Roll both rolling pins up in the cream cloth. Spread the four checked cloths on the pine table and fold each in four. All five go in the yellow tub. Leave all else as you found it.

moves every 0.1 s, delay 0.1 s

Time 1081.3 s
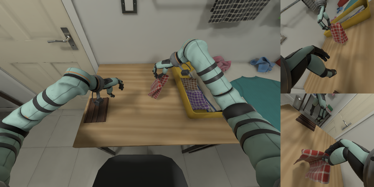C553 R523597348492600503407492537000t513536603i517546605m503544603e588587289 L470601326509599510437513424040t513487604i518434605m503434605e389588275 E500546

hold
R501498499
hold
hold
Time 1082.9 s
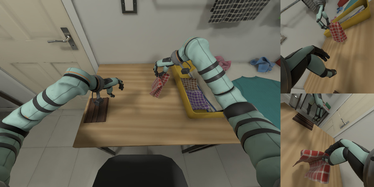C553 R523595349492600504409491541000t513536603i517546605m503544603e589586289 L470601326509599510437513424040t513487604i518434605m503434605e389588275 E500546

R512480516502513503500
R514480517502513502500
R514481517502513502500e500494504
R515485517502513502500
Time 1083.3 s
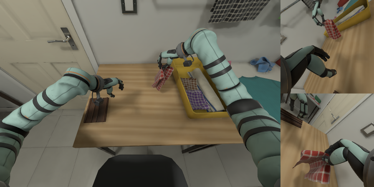C553 R528588357489599507418487556000t513536603i517546605m503544603e590583290 L470601326509599510437513424040t513487604i518434605m503434605e389588275 E500546

R516488516502513502500
R517490516502512502500
R518492516503512502500
R519493515503512501500t504529483
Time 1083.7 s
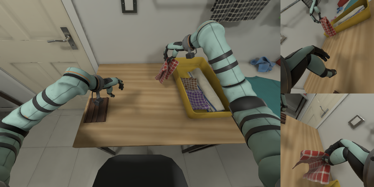C553 R535583365488598512431483571000t513536603i517546605m503544603e591580291 L470601326509599510437513424040t513487604i518434605m503434605e389588275 E500546

R520494515502512501500
R522494515502512501500
R523494515503511501500
R524495515503511501500
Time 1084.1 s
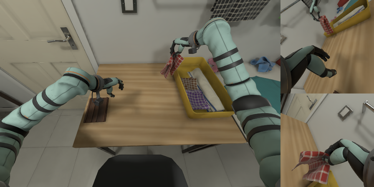C553 R544580372488598517446479581000t513536603i517546605m503544603e593579291 L470601326509599510437513424040t513487604i518434605m503434605e389588275 E500546

R524496514502511501500
R523496514502511501500
R523496514503511501500
R524497514503511501500
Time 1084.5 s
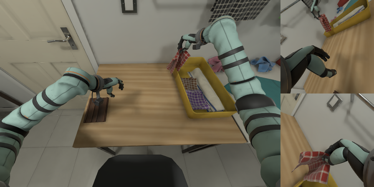C553 R555579380490597522461475589000t513536603i517546605m503544603e594577290 L470601326509599510437513424040t513487604i518434605m503434605e389588275 E500546

R524498514502510500500
R524499515502510500500
R525501517503511500500
R526502517503512500500
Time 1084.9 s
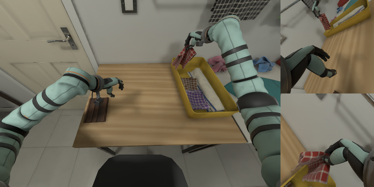C553 R566579387493596527475472593000t513536603i517546605m503544603e595576291 L470601326509599510437513424040t513487604i518434605m503434605e389588275 E500546

R527504516503511500500
R524506515503510500500
R520508512503508500500t504529483
R514510507504505500500
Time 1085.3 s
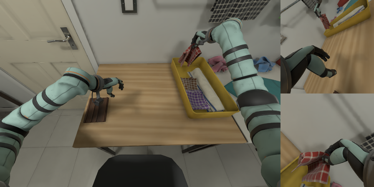C553 R578581395497595531491469595000t513536603i517546605m503544603e594575292 L470601326509599510437513424040t513487604i518434605m503434605e389588275 E500546

R508513502
R504520499503501500500
R502526497503501500500
R501528497502500500500
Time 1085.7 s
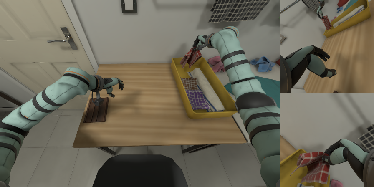C553 R583589397498594535496465593000t513536603i517546605m503544603e594578290 L470601326509599510437513424040t513487604i518434605m503434605e389588275 E500546

R500528496
R500525490
R500521485
R500516485
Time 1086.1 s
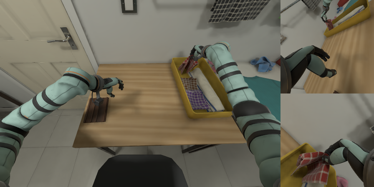C553 R583600396498593537496463593000t513536603i517546605m503544603e595585286 L470601326509599510437513424040t513487604i518434605m503434605e389588275 E500546

R500510488
R500504493
R500500497
hold
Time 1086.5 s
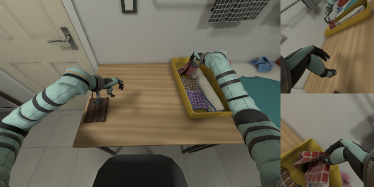C553 R583607391498593537496463593000t513536603i517546605m503544603e597590281 L470601326509599510437513424040t513487604i518434605m503434605e389588275 E500546

hold
hold
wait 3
R499492498499500500500
R499485498497500500500
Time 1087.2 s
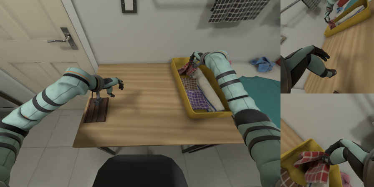C553 R583607390498593537496463593000t513536603i517546605m503544603e597590281 L470601326509599510437513424040t513487604i518434605m503434605e389588275 E500546

R500481496496500499500
R500479494495500499500
R499478493494500500500
R500480492494500500500
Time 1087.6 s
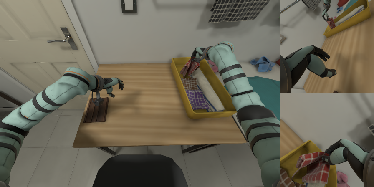C553 R583599389499595530495470595000t513536603i517546605m503544603e598586283 L470601326509599510437513424040t513487604i518434605m503434605e389588275 E500546

R500482488494501500500
R499484484494501500500
R499485481494501499500
R499486479494501499500e503498498
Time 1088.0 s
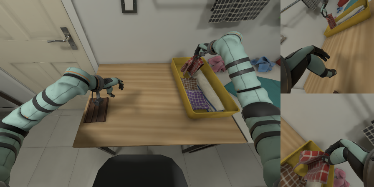C553 R583592383499598522496478598000t513536603i517546605m503544603e600582284 L470601326509599510437513424040t513487604i518434605m503434605e389588275 E500546

R500489478495500500500
R500493478495500500500
R499497478495501500500
R499498479495501500500
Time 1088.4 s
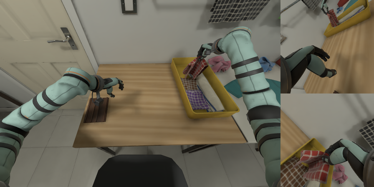C553 R583589373500599514497486599000t513537603i517547605m503544603e603582282 L470601326509599510437513424040t513487604i518434605m503434605e389588275 E500546

R500498478495501500500
R499498477495501500500
R499498476495500500500
R499498477496500500500
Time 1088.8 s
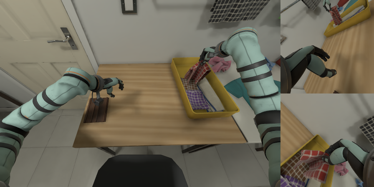C553 R582589363500600507498493600000t513537603i517547605m503544603e607582278 L470601326509599510437513424040t513487604i518434605m503434605e389588275 E500546

R500499479496501500500
R500499480495500501500
R500503481494500500500
R500508482493500500500
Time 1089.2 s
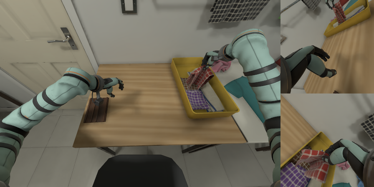C553 R582589354500600500499500600000t513537603i517547605m503544603e612581273 L470601326509599510437513424040t513487604i518434605m503434605e389588275 E500546

R500513485492500500500
R500516490492500500500
R500516499492500500500
R499515508492500500500
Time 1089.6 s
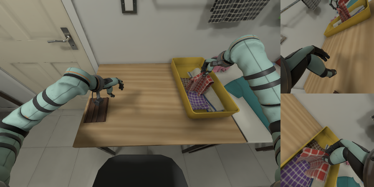C553 R582596349500599489499511599000t513537603i517547605m503544603e614581271 L470601326509599510437513424040t513487604i518434605m503434605e389588275 E500546

R499515514493500500500e484504516
R499514517495500500500
R499513516496500499500
R499512515498500499500
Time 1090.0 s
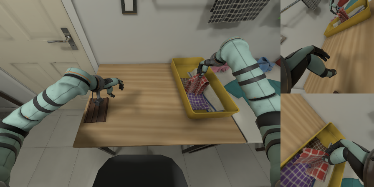C553 R582604355500598478499522598000t513537603i517547605m503544603e608582276 L470601326509599510437513424040t513487604i518434605m503434605e389588275 E500546

R499511516499500500500
R499510516499500500500
R499508513
R500505509
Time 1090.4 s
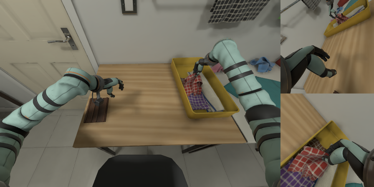C553 R582609363500597475499525597000t513537603i517547605m503544603e602582282 L470601326509599510437513424040t513487604i518434605m503434605e389588275 E500546

R500501504
hold
hold
hold
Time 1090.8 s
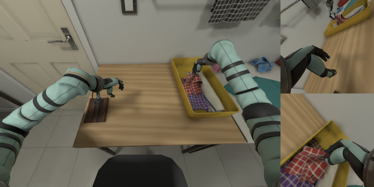C553 R582610365500597476499524597000t513537603i517547605m503544603e600582284 L470601326509599510437513424040t513487604i518434605m503434605e389588275 E500546

hold
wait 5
R499500501
R499502504
R499504507
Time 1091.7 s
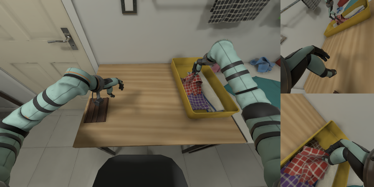C553 R582611365500597476499524597000t513537603i517547605m503544603e600582284 L470601326509599510437513424040t513487604i518434605m503434605e389588275 E500546

R499506509
R500506509
R500506508
R499506508
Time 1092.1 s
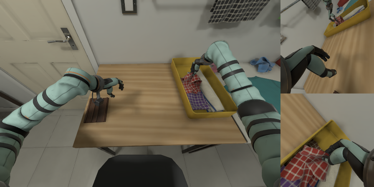C553 R582614369500597476499524597000t513537603i517547605m503544603e597582286 L470601326509599510437513424040t513487604i518434605m503434605e389588275 E500546

R500506509
R500507509
R499506509
R499506509
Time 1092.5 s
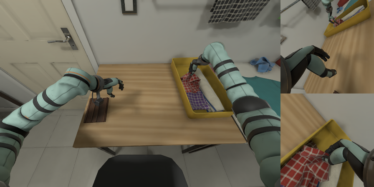C553 R582618374500597476499524597000t513537603i517547605m503544603e593581290 L470601326509599510437513424040t513487604i518434605m503434605e389588275 E500546

R500506509
R500506508
R500506508501500500500
R500507508
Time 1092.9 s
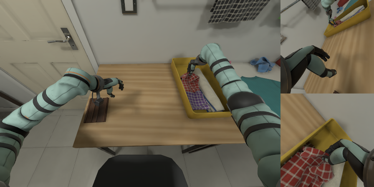C553 R582621379500597476499524597000t513537603i517547605m503544603e589579293 L470601326509599510437513424040t513487604i518434605m503434605e389588275 E500546

R500506508501500500500
R501504506
R500503503
R500501501501500500500
